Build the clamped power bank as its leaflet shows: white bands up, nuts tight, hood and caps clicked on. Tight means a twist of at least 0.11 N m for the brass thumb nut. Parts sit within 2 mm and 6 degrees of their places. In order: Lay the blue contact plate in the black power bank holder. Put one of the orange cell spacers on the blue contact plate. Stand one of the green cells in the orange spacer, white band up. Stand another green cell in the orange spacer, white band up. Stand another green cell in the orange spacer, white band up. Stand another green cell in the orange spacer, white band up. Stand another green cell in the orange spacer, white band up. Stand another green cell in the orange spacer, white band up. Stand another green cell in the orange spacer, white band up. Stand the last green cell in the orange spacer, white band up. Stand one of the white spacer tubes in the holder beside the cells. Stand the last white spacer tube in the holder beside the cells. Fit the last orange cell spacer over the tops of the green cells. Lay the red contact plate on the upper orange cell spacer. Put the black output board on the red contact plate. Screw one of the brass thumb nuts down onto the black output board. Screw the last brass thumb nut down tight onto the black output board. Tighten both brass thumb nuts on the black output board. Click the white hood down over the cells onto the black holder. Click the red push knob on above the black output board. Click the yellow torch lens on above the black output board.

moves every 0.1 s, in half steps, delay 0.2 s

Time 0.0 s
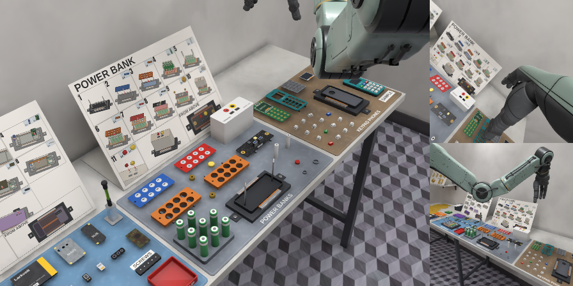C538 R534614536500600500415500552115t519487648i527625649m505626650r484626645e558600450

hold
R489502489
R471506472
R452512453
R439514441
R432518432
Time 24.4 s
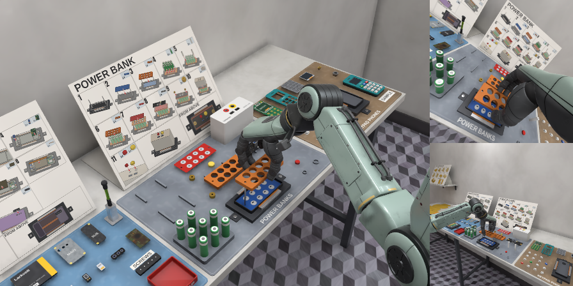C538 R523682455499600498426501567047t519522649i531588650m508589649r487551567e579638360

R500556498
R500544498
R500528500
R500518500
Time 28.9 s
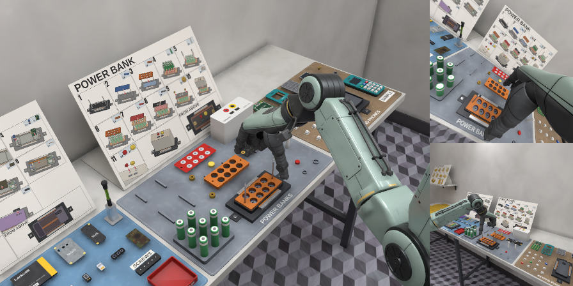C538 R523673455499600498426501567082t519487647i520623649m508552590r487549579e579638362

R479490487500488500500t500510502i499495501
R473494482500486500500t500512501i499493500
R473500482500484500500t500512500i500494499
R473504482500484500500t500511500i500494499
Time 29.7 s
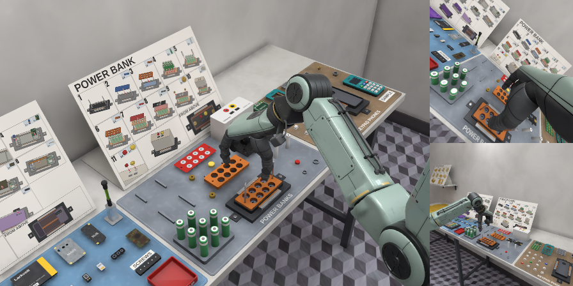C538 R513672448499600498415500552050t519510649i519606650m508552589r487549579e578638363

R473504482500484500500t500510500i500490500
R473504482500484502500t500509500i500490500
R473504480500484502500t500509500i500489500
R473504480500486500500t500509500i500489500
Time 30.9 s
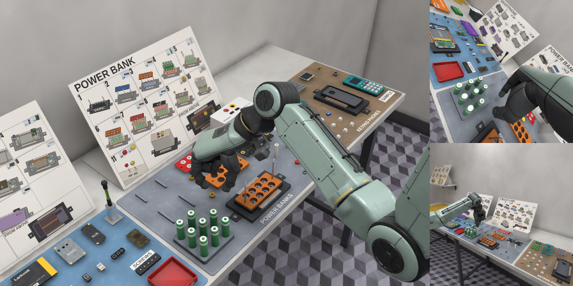C538 R495675436500600500402500518014t520532648i521578650m508552589r487549579e573637367

R473504482500484500500t499499501i499503501m500500501
R473502482500486502500m500500501
R473502482500486502500i500501500
R473506482500484500500
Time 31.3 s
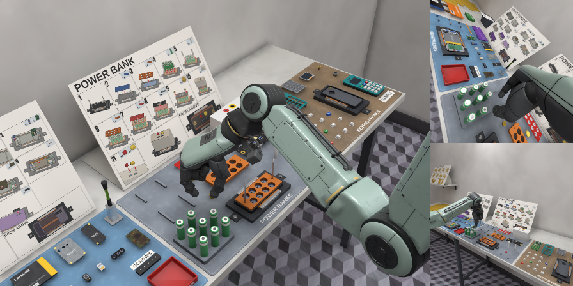C538 R488676432500600500400500505013t519534649i520579651m508553589r487549580e571637369

R475510483500484500500
R481516487500490500500
R488522491500494500500
R494514496
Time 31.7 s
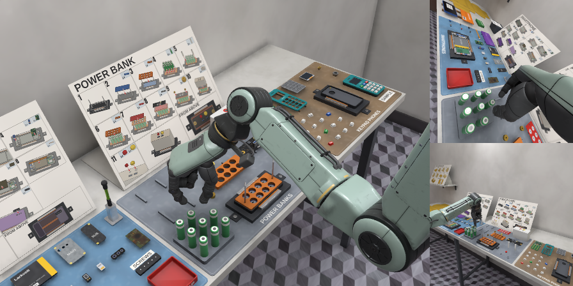C538 R484678429500600500400500496013t519534649i521578650m508553590r487549580e569636371

hold
R500500500500500502500
hold
R500502500
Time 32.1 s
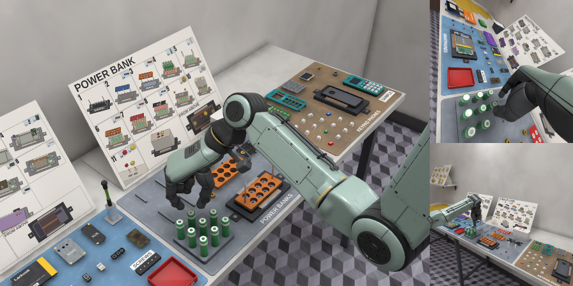C538 R483680428500600500400500494013t519534649i521578650m508553590r487549580e569636371

R500512500
R500522500
R500524500
R500520500
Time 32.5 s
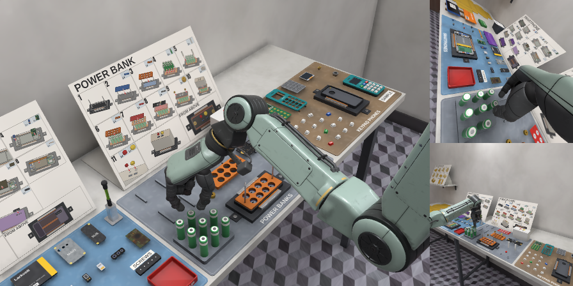C538 R483683428500600500400500494013t519534649i521578650m508553590r487549580e569636370

R500516500
R502512500
R502506500
hold
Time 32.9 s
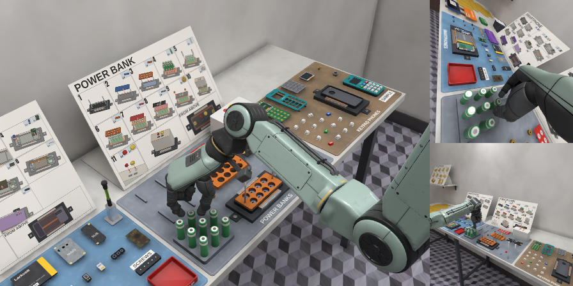C538 R483686428500600500400500494013t519534649i521578650m508553590r487549580e569636370

hold
Rt500505500i500496500
Rt500506500i500495500
Rt500506500i500494500
Rt500506500i500494500
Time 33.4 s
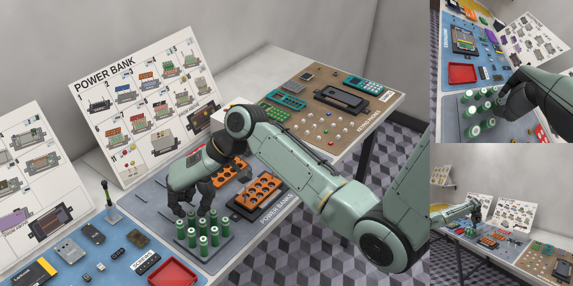C538 R483687428500600500400500494008t519537649i521575650m508553590r487549580e569636370

Rt500501500i500498500
Rt501505498i501494498m500500499r500500499
Rt501510496i502490496m500499496r500500496
Rt501514495i502487495
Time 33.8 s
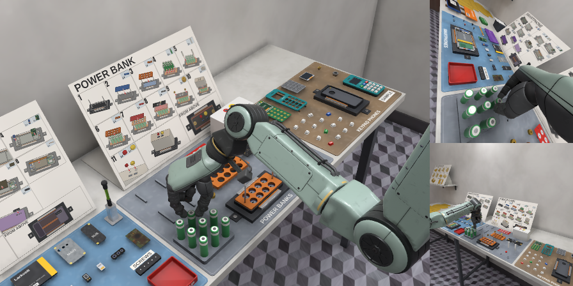C538 R483687428500600500400500494005t519539649i521573651m508553590r487549580e569636370

R500496500i502488496m500500496r500500496
R500488500m500500496r500500497
R502480502m500500496r500500497
R504472504500502500500m500500496r500500497
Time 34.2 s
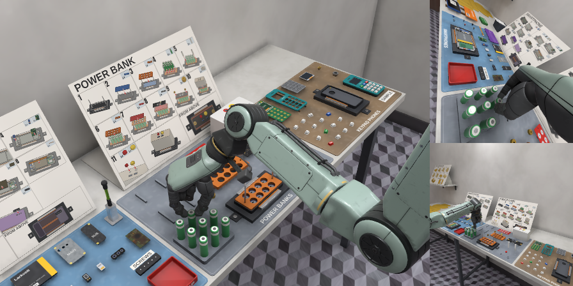C538 R483686428500600500400500494003t519540648i521572650m508553585r487549575e569636370

R517472515500508500500m500500496r500501497
R538476530500518500500
R556480543498526500500t502512497m500500496r500501497
R565482552498530500500
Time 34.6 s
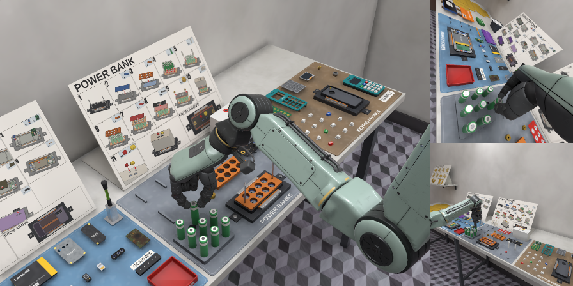C538 R487680432499600500400499502003t519541648i521572650m508553580r487550571e571637370

R569484556500532498500
R569484556500532498500m500501498r500501498
R569482554500534498500
R569482554500534498500
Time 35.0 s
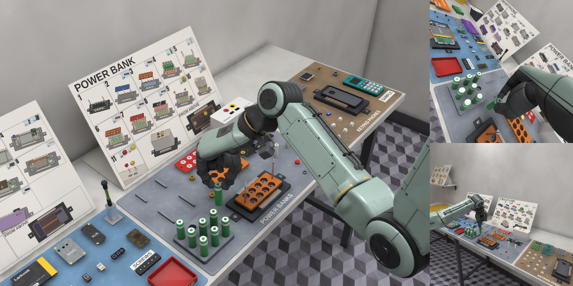C538 R502676444499600499403499525003t520540648i521572650m508553577r487550569e574637368

R571482556502532498500
R571482558502532498500
R565486554500532498500
R556490545500528498500
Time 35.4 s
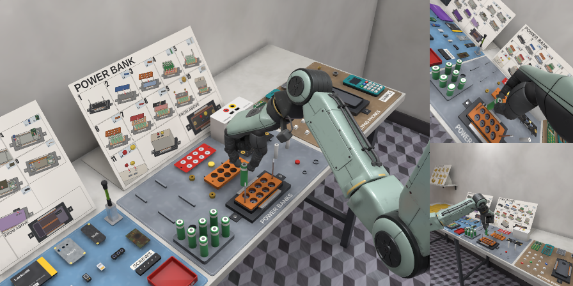C538 R518672456499600500413499549003t520540648i521572650m508554575r487551567e576637368

R540500532500520498500
R521512517500510498500
R508516506502504498500
R502508502
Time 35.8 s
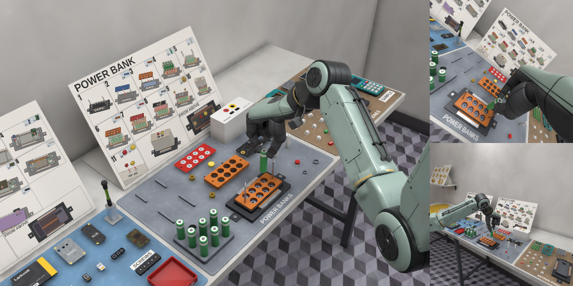C538 R527672463499600499421500562003t520540648i521572650m508554575r487551567e577637369

hold
hold
R500518500
R500534500502500500500
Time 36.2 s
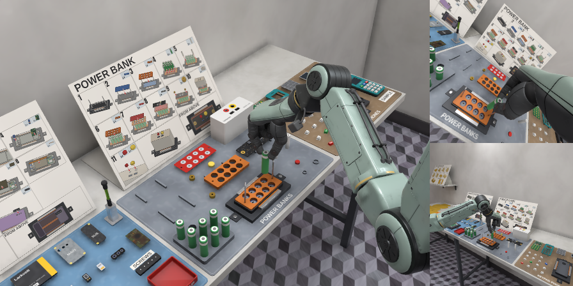C538 R527673464500600500422500562003t520540648i521572650m508554575r487551567e577637369

R498534498
R498524500
R500516500502500500500
R500512500
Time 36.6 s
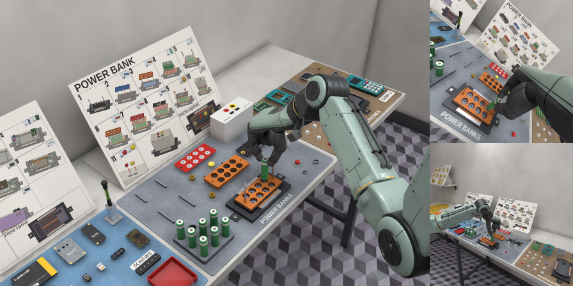C538 R527680464500600501422499562003t520540648i521572650m508554575r487551567e578637367

R500512498
R500510500
hold
R500500500
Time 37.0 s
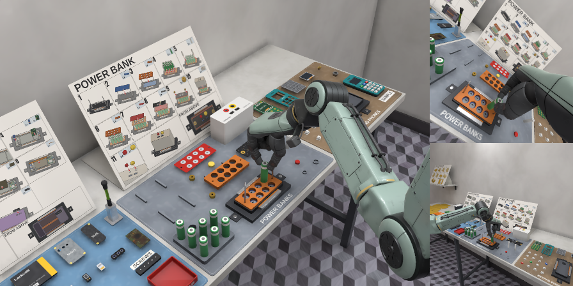C538 R527682464500600501422499562003t520540648i521572650m508554575r487551567e578637366

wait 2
Rt501506498i501494498
Rt500501500i500499500
Rt500499500i500501500
hold
Rt500499500i500501500
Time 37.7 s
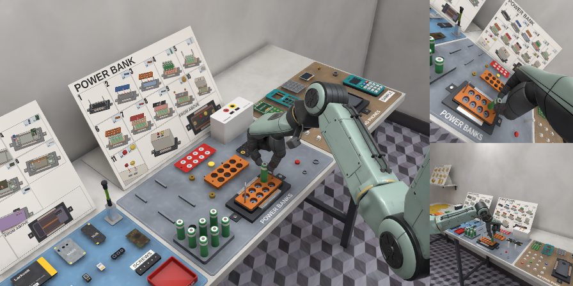C538 R527683464500600501422499562005t519539649i521573650m508554575r487551567e578637366

Rt500499500
Rt500496500i499504500
hold
Rm500500502r500499503
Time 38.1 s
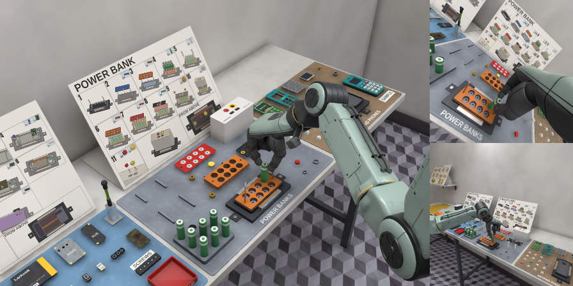C538 R527683464500600501422499562010t519536649i521576650m508554575r487551567e578637366

Rm500499508r500499506
Rm500499506r500498509
Rm500497506r500498508
R500490500t500499500m500500506r500499506
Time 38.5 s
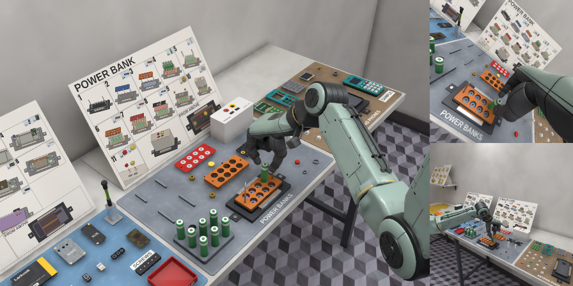C538 R527682464500600501422499562012t519535649i520578650m508552582r487549575e578637366

R500474500m500500506
R492464492500494502500m499502504
R479466475500484500500m499500503r500500501
R464474460498476500500m500501502
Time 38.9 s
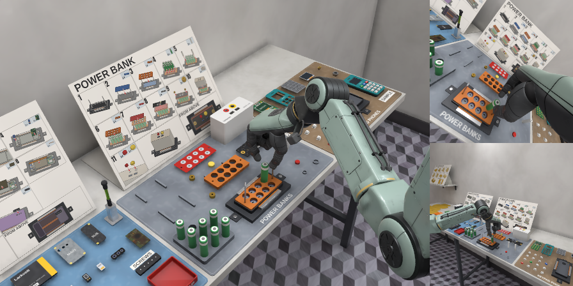C538 R527678463499600502421498561012t519534649i520578650m508552588r487548579e578637366

R453486449498470500500
R449494445500466500500
R449498443498466500500
R447500443498466500500
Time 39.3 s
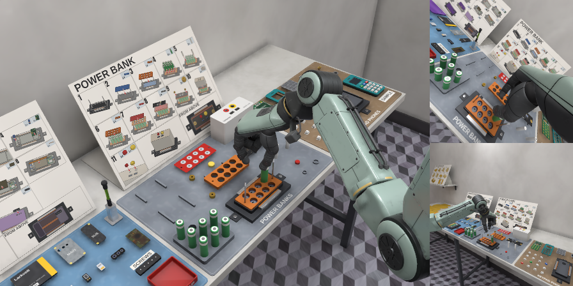C538 R516674451499600502408499539013t519534649i520578650m508553590r487548580e577637365

R447500443498464500500
R447500443498464500500
R447502443498466500500
R451508447498468500500
